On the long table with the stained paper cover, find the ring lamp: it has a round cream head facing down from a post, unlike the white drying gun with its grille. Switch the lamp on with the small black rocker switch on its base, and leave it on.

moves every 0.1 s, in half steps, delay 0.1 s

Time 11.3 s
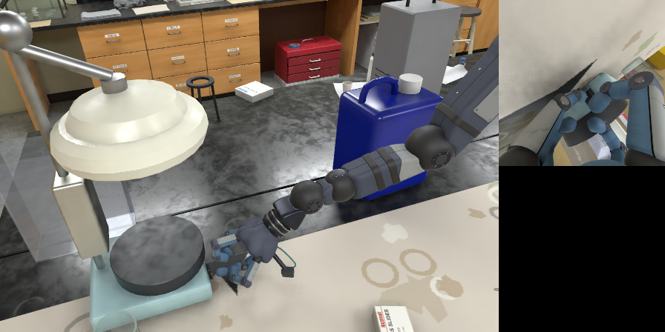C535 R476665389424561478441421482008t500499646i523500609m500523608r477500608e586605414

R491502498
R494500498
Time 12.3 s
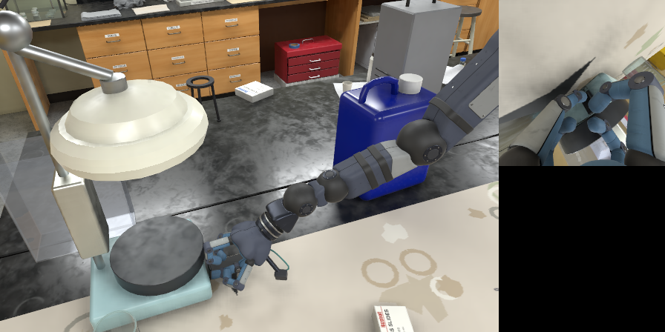C535 R473666388425562478441421482007t500500646i523500609m500523608r477500608e581602413

R498498499500500500500
R498496499
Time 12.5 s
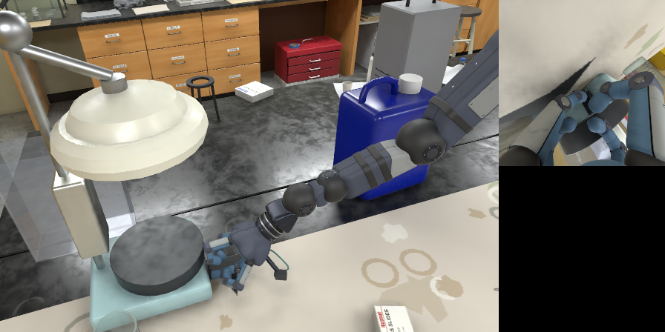C535 R473666388425562478441422482007t500501646i523500609m500523608r477500608e581601412

hold
hold
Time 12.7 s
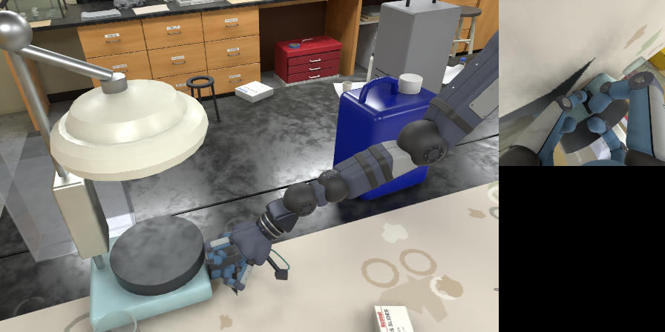C535 R473665388425562478441422482007t500501647i523500609m500523608r477500608e581602413

hold
Rt500499500
hold
R506498502499500502500
R522496507
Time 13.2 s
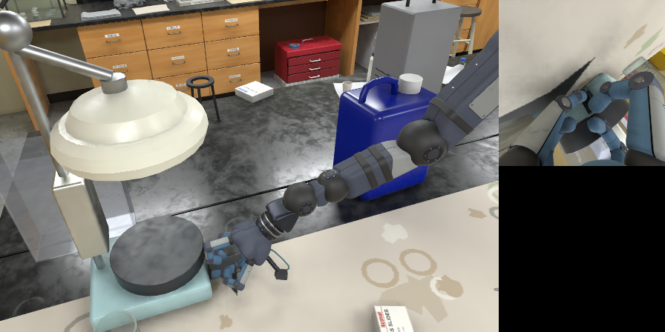C535 R473665388425562478441422482007t500500647i523500609m500523608r477500608e581602413

R546488513
R562472515
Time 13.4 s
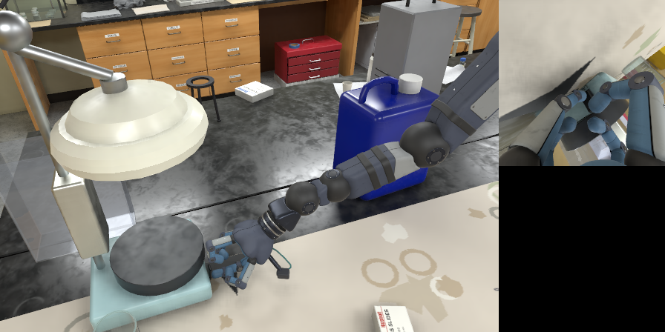C535 R475665389424562478441421482008t500499647i523500609m500523608r477500608e585604413

R572454518
R574440519
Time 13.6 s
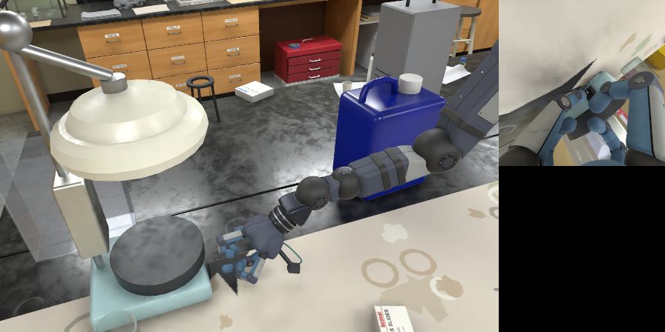C535 R482662390425562478441421482008t500499647i523500609m500523608r477500608e594610415

R568440517t500501500
R556446513
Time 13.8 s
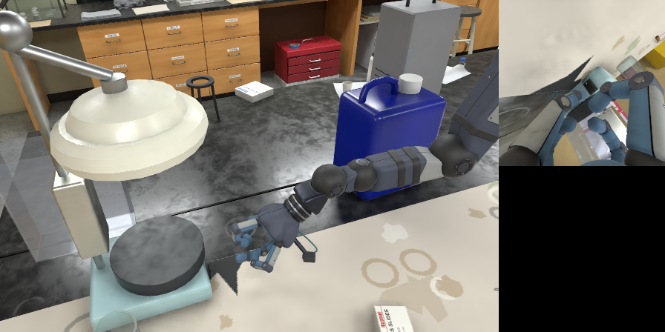C535 R490655393424562478441421482008t500499647i523500609m500523608r477500608e603614417

R538460509
R521476506
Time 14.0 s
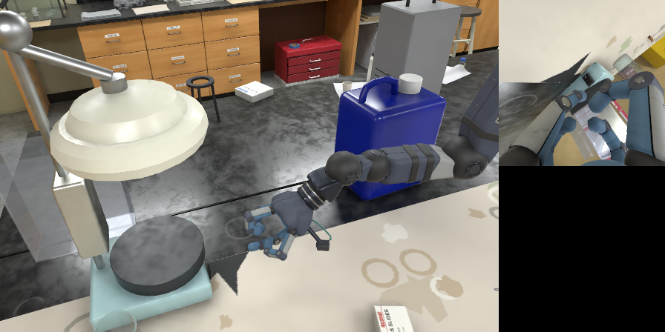C535 R496649394424562478441421482007t500500647i523500609m500523608r477500608e609616418

R509488502
hold
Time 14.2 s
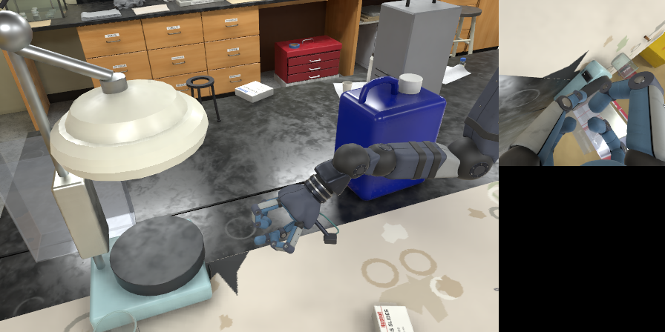C535 R499647395424562478441421482007t500500647i523500609m500523608r477500608e612616418

hold
R500500500
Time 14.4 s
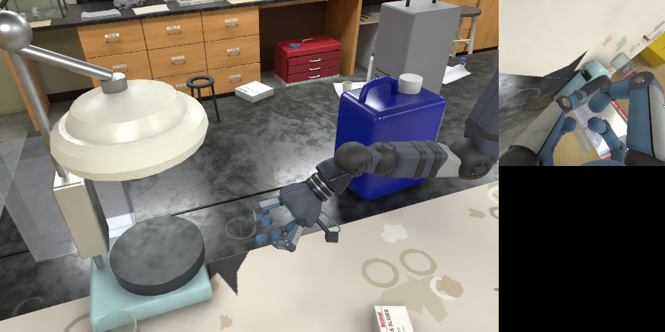C535 R499646395424562478441421482007t500500647i523500609m500523608r477500608e612617418

hold
hold
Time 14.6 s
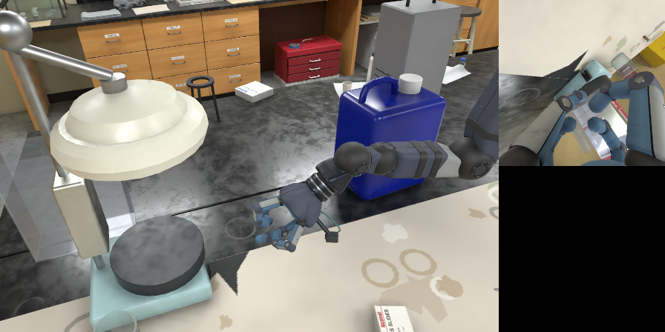C535 R499646395424562478441421482007t500500647i523500609m500523608r477500608e612617418

hold
hold
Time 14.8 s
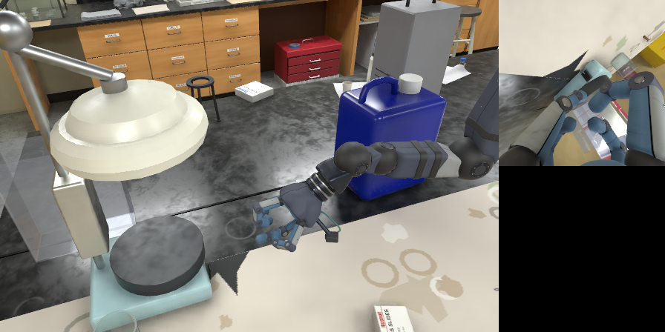C535 R499646395424562478441421482007t500500647i523500609m500523608r477500608e612617418

hold
hold
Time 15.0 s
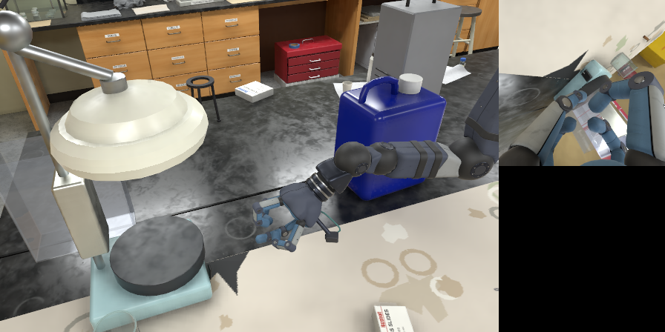C535 R499646395424561478441421482007t500500647i523500609m500523608r477500608e612617418

done
